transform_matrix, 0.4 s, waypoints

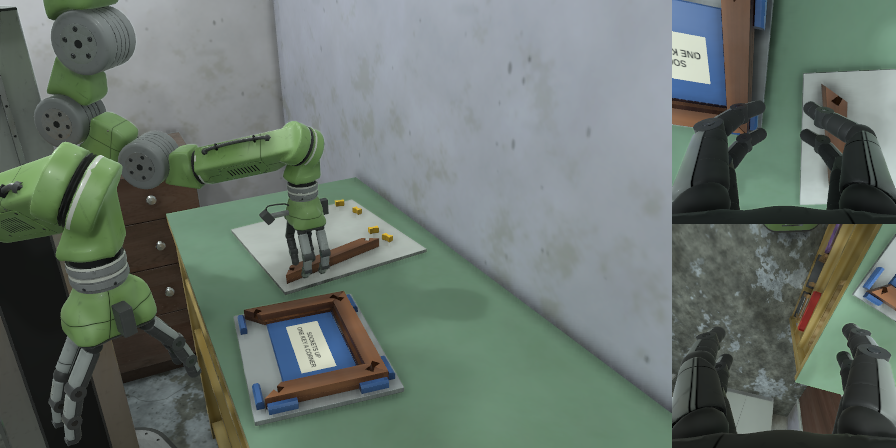R 632 -66 205, 0 0 -100, 0 100 0, 126, tips 18 -74 147, 18 74 147, -18 74 147, -18 -74 147. L 375 421 79, 0 -1 -100, -94 35 0, 42, tips 18 29 146, 18 -29 146, -18 -29 146, -18 28 146. Base. Camera 1204 -241 653, -68 61 -42, 69 73 -5
right matrix: -1.000 0.000 -0.002 0.632 0.000 1.000 0.000 -0.066 0.002 0.000 -1.000 0.205; gripper: 0.126; thumb: 0.018 -0.074 0.147; index: 0.018 0.074 0.147; middle: -0.018 0.074 0.147; ring: -0.018 -0.074 0.147
left matrix: -0.346 -0.938 0.001 0.375 -0.938 0.346 -0.009 0.421 0.008 -0.004 -1.000 0.079; gripper: 0.042; thumb: 0.018 0.029 0.146; index: 0.018 -0.029 0.146; middle: -0.018 -0.029 0.146; ring: -0.018 0.028 0.146
base: 0.000 0.000 0.000

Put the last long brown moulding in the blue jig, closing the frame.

right matrix: -1.000 0.000 -0.001 0.632 0.000 1.000 0.000 -0.065 0.001 0.000 -1.000 0.205
left matrix: -0.127 -0.992 -0.001 0.311 -0.992 0.127 -0.006 0.537 0.006 0.001 -1.000 0.065; index: 0.018 -0.028 0.146; middle: -0.018 -0.028 0.146
